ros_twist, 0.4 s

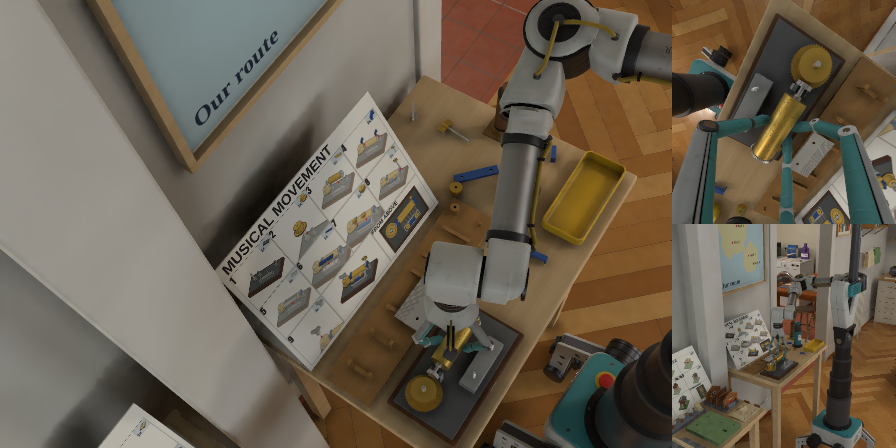R 347 206 870, 0 -1 -100, 100 7 0, 30, tips 0 -31 199, 11 12 196, -11 12 196. Base. Camera 124 563 2134, 37 -29 -88, -77 -63 -12

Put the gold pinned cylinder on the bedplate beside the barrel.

twist: {linear: {x: -0.003, y: 0.003, z: -0.009}, angular: {x: 0.00, y: 0.00, z: 0.00}}
gripper: {position: 0.015}
thumb: {thumb_x: 0.000, thumb_y: 0.000, thumb_z: 0.000}
index: {index_x: -0.003, index_y: 0.003, index_z: -0.002}
middle: {middle_x: 0.000, middle_y: 0.000, middle_z: 0.000}
cmd_vel: {linear: {x: 0.000, y: 0.000}, angular: {z: 0.000}}
